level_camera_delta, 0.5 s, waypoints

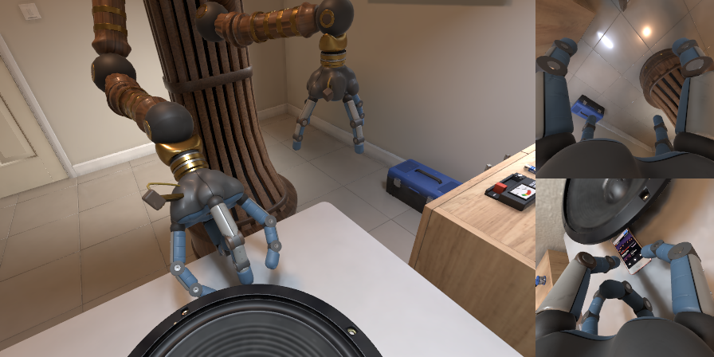R -74 382 296, 41 64 -65, -34 77 54, 0, tips 0 -25 179, 52 0 179, 0 -26 114, -52 0 179. L 142 367 740, 0 100 0, -87 0 -50, 195, tips 0 110 179, 110 0 179, 0 -110 179, -110 0 179. Camera 460, -5 56 82, 100 8 0

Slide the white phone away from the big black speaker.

R500533500t500500500i500500500m500500500r500500500 L501533500500500500500
